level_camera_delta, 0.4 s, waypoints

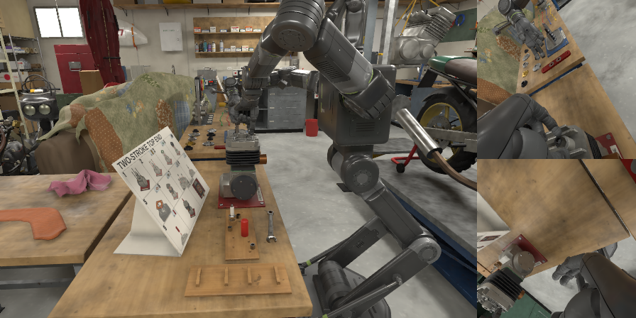R -13 235 1341, 24 0 -97, -2 100 -1, 66, tips 15 6 124, 24 87 125, 6 88 126, -10 40 66, -21 39 59. L 40 247 1033, 0 100 0, 22 0 -97, 8, tips 15 -30 124, 15 -64 125, 6 -43 74, -10 -40 66, -22 -39 59. Base. Camera 499, -1 33 94, 100 2 0

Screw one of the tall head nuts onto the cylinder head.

R500500500500500500501t499499500m500500500r500500499l500500500 L500501500499450500500t500500500i500500500m500500500r500500500l500500500 B500500500
